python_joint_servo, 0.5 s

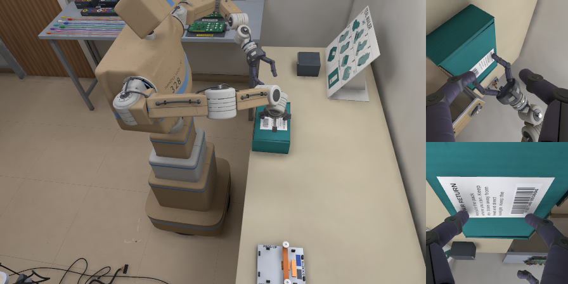R joints 101 3 -125 63 -29 33 -11, 492 2 894, 0 50 -86, -100 0 0, 76, tips 0 -47 146, 0 46 147. L joints 77 63 -87 125 -24 -16 -64, 453 157 982, 56 -66 -51, 67 0 74, 59, tips 0 38 146, 0 -37 147. Torso joints 484. Base. Camera 457 -879 1822, -17 60 -78, 98 17 -9
right.servo_j([1.757, 0.044, -2.185, 1.103, -0.513, 0.580, -0.184])
right.gripper.move(0.076)
right.move_thumb(0.000, -0.047, 0.146)
right.move_index(0.000, 0.046, 0.147)
left.servo_j([1.337, 1.107, -1.522, 2.184, -0.417, -0.274, -1.111])
left.gripper.move(0.059)
left.move_thumb(0.000, 0.038, 0.146)
left.move_index(0.000, -0.037, 0.147)
torso.move(0.484)
base.move(0.000, 0.000, 0.000)

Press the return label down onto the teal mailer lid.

right.servo_j([1.737, 0.027, -2.194, 1.058, -0.507, 0.595, -0.195])
right.gripper.move(0.024)
right.move_thumb(0.000, -0.023, 0.143)
right.move_index(0.000, 0.011, 0.140)
left.servo_j([1.337, 1.106, -1.522, 2.181, -0.417, -0.272, -1.112])
left.move_index(0.000, -0.038, 0.147)
